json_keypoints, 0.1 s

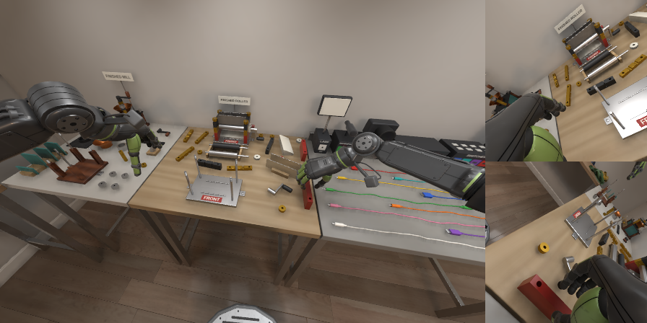R 518 -210 72, 16 -1 -99, -4 100 -1, 33, tips 15 23 124, 21 71 126, 4 71 125, -12 71 122, -28 73 109. L 451 308 233, 0 0 -100, -100 0 0, 96, tips 15 12 123, 21 -106 124, 4 -106 125, -13 -107 122, -28 -104 102. Base. Camera 106 7 551, 74 6 -67, 8 -100 0
{"right": {"points": [499.1, -209.2, 191.0, 519.0, -236.4, 72.8, 517.0, -183.7, 72.1], "thumb": [15.2, 23.3, 124.4], "index": [21.0, 70.8, 125.5], "middle": [4.1, 71.1, 125.2], "ring": [-12.4, 71.4, 121.7], "little": [-27.5, 73.2, 109.1]}, "left": {"points": [451.3, 307.7, 353.1, 393.0, 307.5, 233.2, 509.0, 307.5, 232.9], "thumb": [15.0, 12.0, 123.1], "index": [21.1, -105.6, 124.2], "middle": [4.0, -106.2, 125.3], "ring": [-12.5, -106.9, 121.5], "little": [-28.1, -104.4, 102.2]}, "base": [0.0, 0.0, 0.000]}

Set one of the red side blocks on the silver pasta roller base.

{"right": {"points": [499.3, -209.5, 176.2, 519.1, -231.9, 58.0, 517.5, -188.6, 57.4], "thumb": [15.2, 28.3, 124.4], "index": [21.0, 64.8, 125.5], "middle": [4.1, 66.1, 125.2], "ring": [-12.4, 66.4, 121.7], "little": [-27.5, 68.2, 109.1]}, "left": {"points": [451.2, 307.6, 353.1, 393.1, 307.5, 233.2, 509.1, 307.4, 233.0]}}
